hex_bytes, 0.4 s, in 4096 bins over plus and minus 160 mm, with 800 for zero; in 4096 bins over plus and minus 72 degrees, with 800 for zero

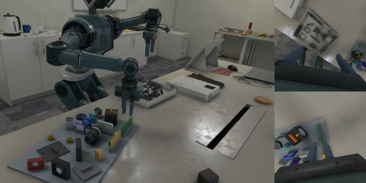R -8 471 864, 0 100 1, 94 0 -35, 23. L 93 292 1258, 0 100 0, -28 0 -96, 110. Base. Camera 578, 3 40 92, 100 -7 0

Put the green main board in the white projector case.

80681888C800800800D8F800800800800800800000800800800
